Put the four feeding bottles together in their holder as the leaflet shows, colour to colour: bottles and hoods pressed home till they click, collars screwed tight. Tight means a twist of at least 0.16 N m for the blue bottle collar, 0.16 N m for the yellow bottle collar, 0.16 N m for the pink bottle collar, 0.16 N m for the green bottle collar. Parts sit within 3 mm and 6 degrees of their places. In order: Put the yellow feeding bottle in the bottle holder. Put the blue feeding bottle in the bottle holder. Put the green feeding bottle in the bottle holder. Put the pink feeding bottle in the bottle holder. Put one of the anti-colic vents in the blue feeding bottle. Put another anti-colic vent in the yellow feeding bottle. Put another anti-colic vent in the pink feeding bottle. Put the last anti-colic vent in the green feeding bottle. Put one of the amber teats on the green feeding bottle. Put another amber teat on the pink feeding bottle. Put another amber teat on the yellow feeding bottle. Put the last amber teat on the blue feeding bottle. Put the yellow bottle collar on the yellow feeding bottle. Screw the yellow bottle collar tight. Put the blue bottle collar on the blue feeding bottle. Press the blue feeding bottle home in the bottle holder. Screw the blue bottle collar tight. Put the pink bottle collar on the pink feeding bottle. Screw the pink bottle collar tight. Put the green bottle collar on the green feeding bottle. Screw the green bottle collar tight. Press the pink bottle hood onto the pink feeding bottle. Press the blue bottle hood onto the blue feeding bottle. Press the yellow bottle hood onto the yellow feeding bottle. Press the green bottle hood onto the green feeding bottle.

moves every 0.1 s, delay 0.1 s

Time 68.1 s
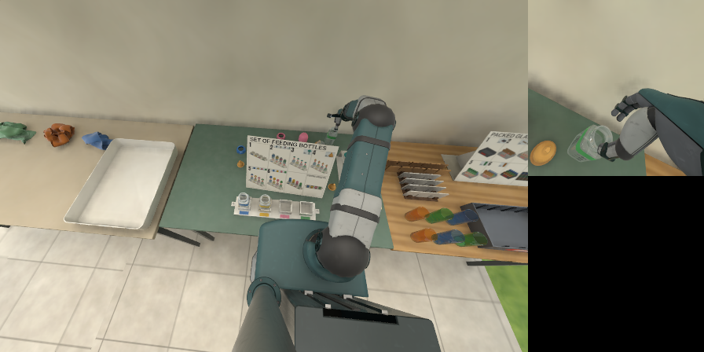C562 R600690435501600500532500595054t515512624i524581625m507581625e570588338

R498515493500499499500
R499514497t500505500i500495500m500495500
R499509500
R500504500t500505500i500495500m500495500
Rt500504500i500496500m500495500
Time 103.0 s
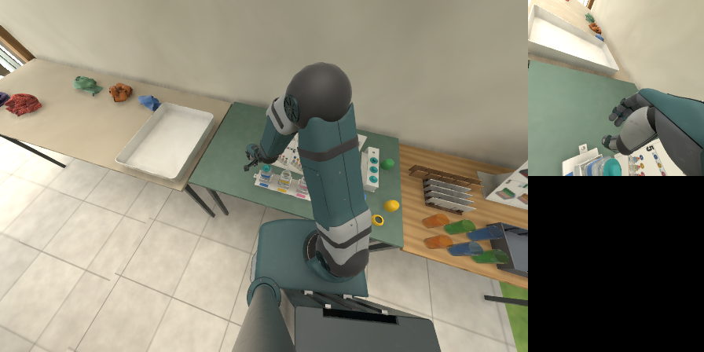C562 R483678365495600500459497591027t515526624i524568625m507568625e517546309

B521502581
B521502582
B521502580
B520502580
B520502576
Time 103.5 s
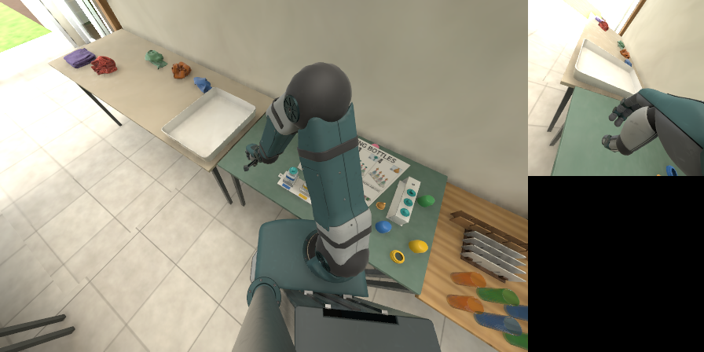C562 R483678365495600500459497591027t515526624i524568625m507568625e517546309

B519502573
B517501566
B515501559
B513501552
R500500500 B511501543
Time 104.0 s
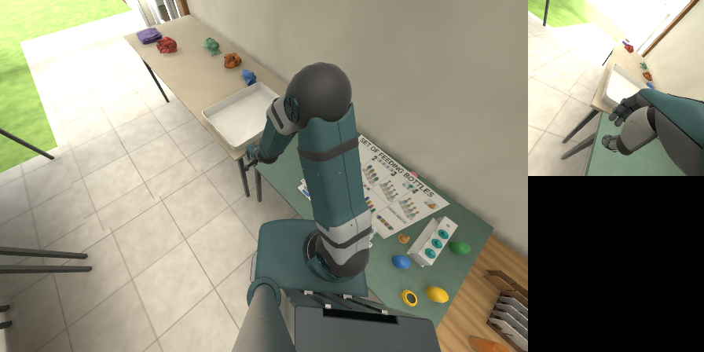C562 R483678365495600500459498591027t515526624i524568625m507568625e517546309

B509501533
R501500500 B506501523
B503501513
R501500500 B498500504
B491500500
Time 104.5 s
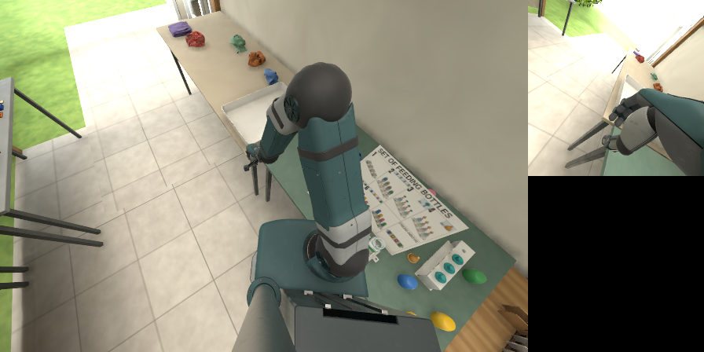C562 R483679365495600500459498591027t515526624i524568625m507568625e517546309

B482501499
R500499498 B472500499
B463500501
B455500501
B448500498
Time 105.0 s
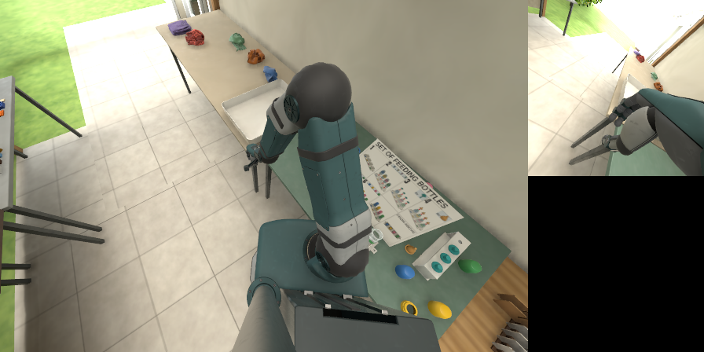C562 R483679365495600500459498591027t515526624i524568625m507568625e517546309

B441500497
B436500496
B432500495
B430500495
B429500494
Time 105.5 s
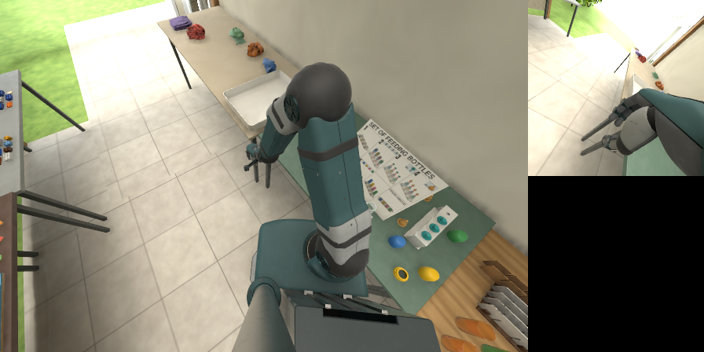C562 R483679365495600500459497591027t515526624i524568625m507568625e517546306

B429501494
B431501494
B435500496
B440500497
B445500496
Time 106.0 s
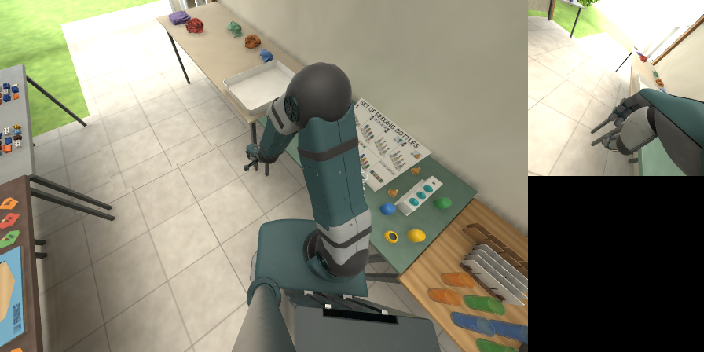C562 R483678366495600501459497591027t515526624i524568625m507568625e517546310

B451500496
B459500497
B468500497
B477500498
B487500499
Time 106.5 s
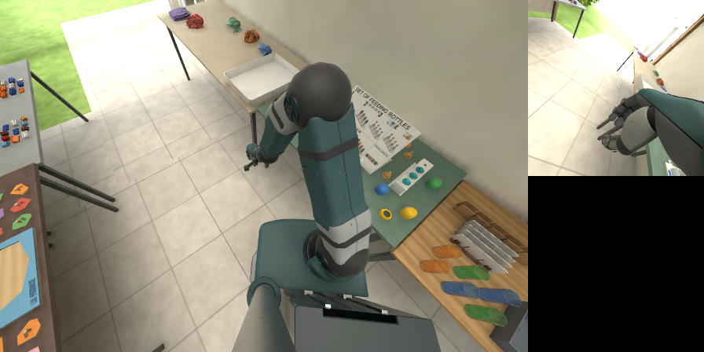C562 R483678366495600501459497591027t515526624i524568625m507568625e517546310

B496500497
B502500490
B507500480
B511500468
R501500500 B515500457
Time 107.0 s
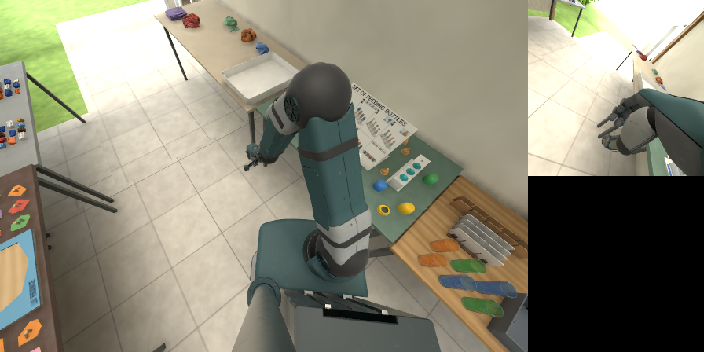C562 R483678366495600501459497591027t515526624i524568625m507568625e517546310

R501500501 B518499447
R501500501 B521499439
R501500501 B523499433
B526498427
B528498421
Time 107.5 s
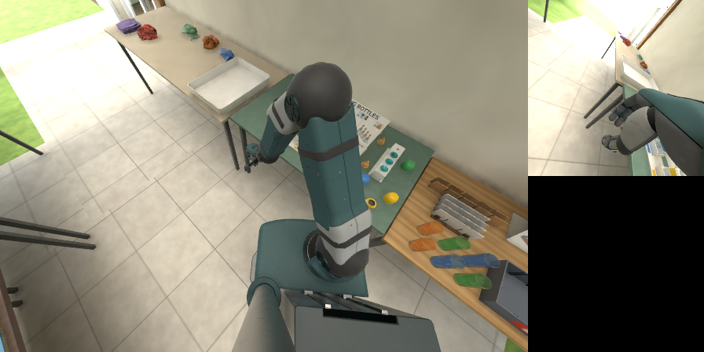C562 R483678366495600501459497591027t515526624i524568625m507568625e518546309

R501500501 B529498418
B529498417
R501500500500501500500 B528498417
B528498419
R501500500500500500500 B527498423
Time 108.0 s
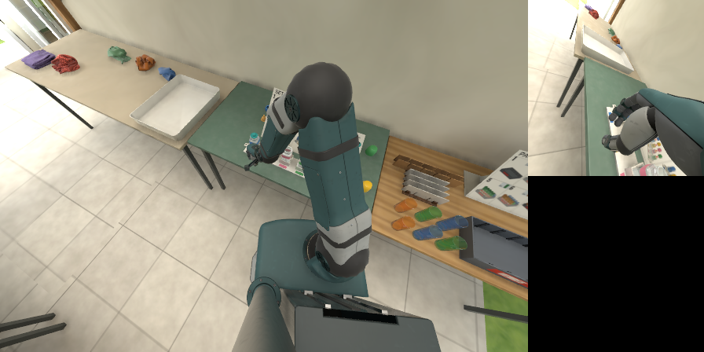C562 R483679366495600500459498591027t515526624i524568625m507568625e518546309

B525498429
R500499499 B523498435
B520498444
B516499454
R500500499 B513499465
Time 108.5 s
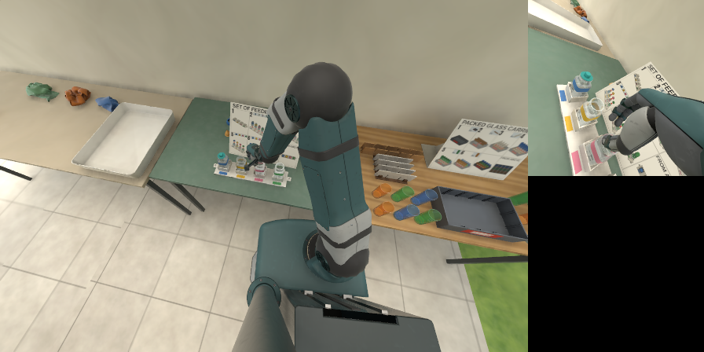C562 R483678365495600500459498591027t515526624i524568625m507568625e517546309

B509499475
B505499486
R499500499
R499499499
hold
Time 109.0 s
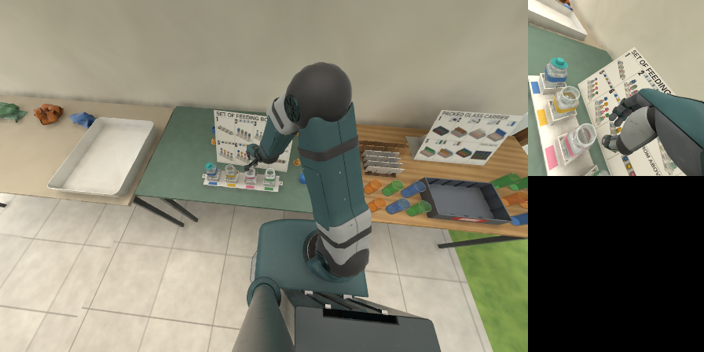C562 R483679365495600500459498591027t515526624i524568625m507568625e517546309

hold
hold
hold
R510498507500503500500 B500500500
R523497515500506500500
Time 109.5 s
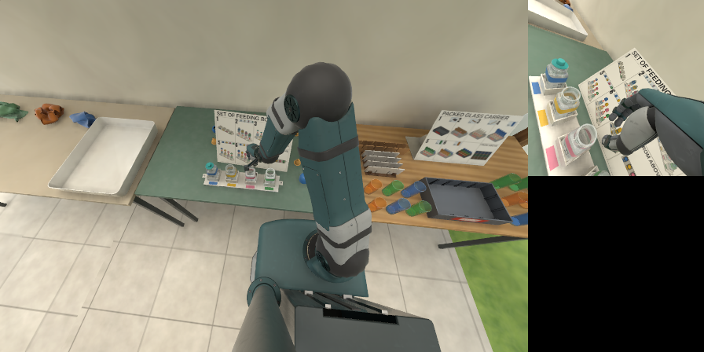C562 R483678365495600500459498591027t515526624i524568625m507568625e517546309

R538496523500509499500
R548494528500511499500
R555493529500513499500
R560493528500513499500
R563495525500513498500
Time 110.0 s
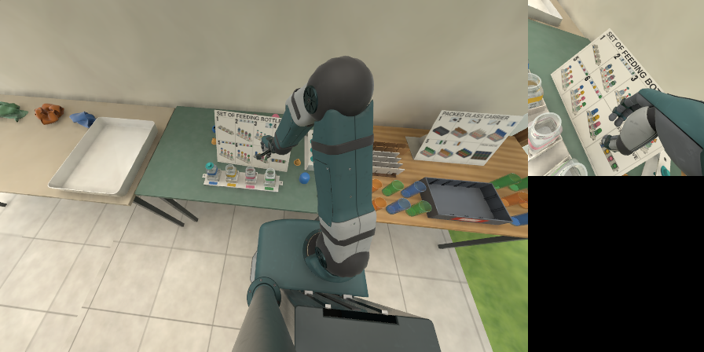C562 R502676377496600501476498597027t515526624i524568625m507568625e527545312

R565496521499513498500
R567498518499514499500
R567501514500514499500
R567506511500513498500
R567511507500512498500
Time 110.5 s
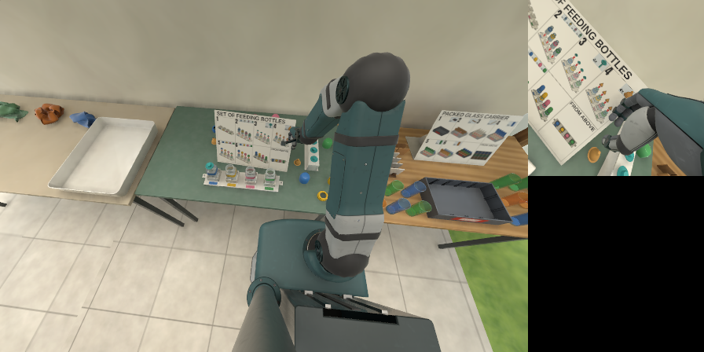C562 R534675388498600501500499600027t515526624i524568625m507568625e541546315

R564519503500512498500
R557527501500511499500
R544536499500508499500
R530540499500505499500
R516536498
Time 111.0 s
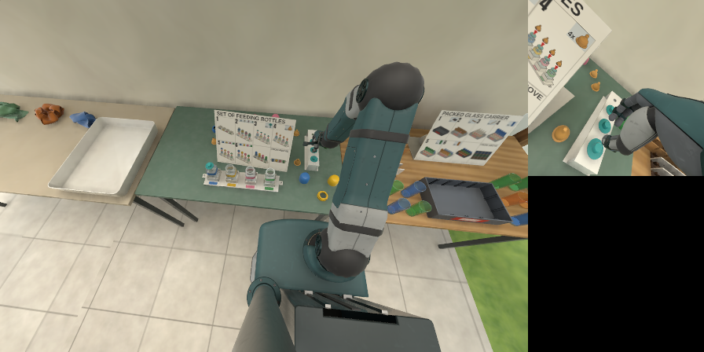C562 R563686390499600500520500598027t515526624i524568625m507568625e554554323

R507528498
R502515499
R501505499500500500500
hold
hold
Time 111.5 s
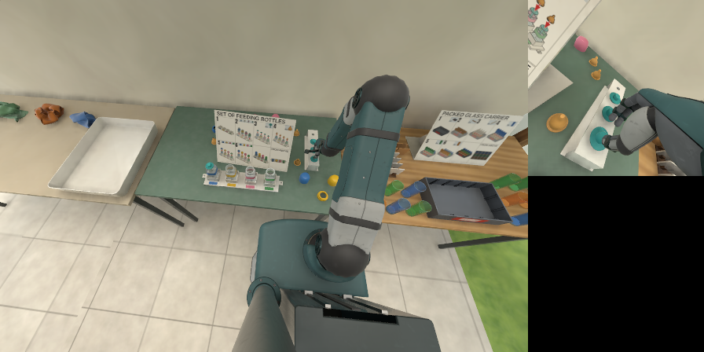C562 R567698390500600500522500598027t515526624i524568625m507568625e558563329

R499506497
R498511494
R498513494
R499512497t500504500i500497500m500495500
R500508499
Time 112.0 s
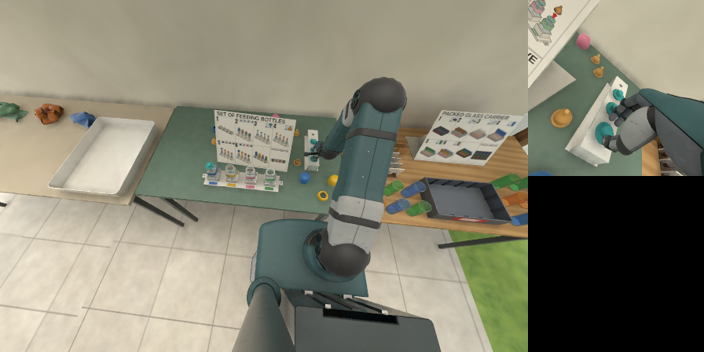C562 R567702388500600500522500598027t515526624i524568625m507568625e558566331

R500504500i500497501m500495500
Rt500503501i500497501m500495500
Rt500503500i500496500m500495500
Rt500499500i500494500m499500500
Ri500494500
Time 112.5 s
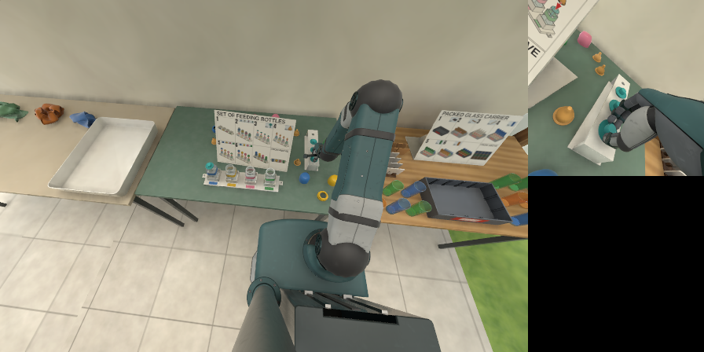C562 R567704388500600500522500598017t515530625i524563626m507561626e558567332

Ri500494500
Rt500503499i500499499m500498499
Rt501509499i499498499m500496499
Rt501509498i499499499
Ri499497499m500497499
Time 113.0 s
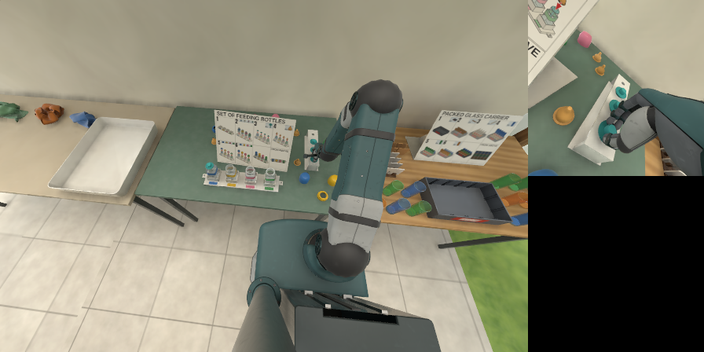C562 R567704388500600500522500598015t515530624i524559626m506561625e558568332

Ri499496498m500496498
hold
hold
hold
hold
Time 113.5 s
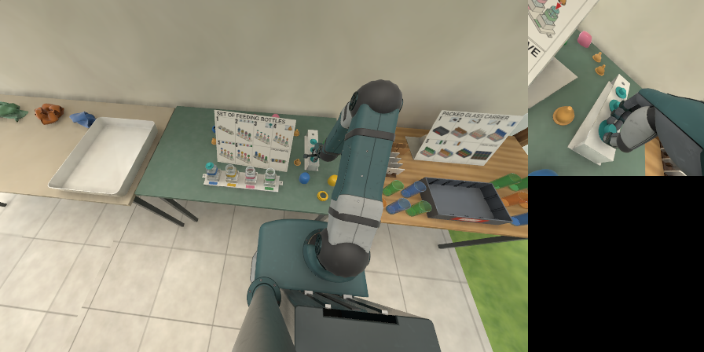C562 R567704388500600500522500598014t515531624i524559625m506560625e558568332

R500486500
R500471500
R499457500
R496451500500499500500
R484453504500496500500t501508498i500497499
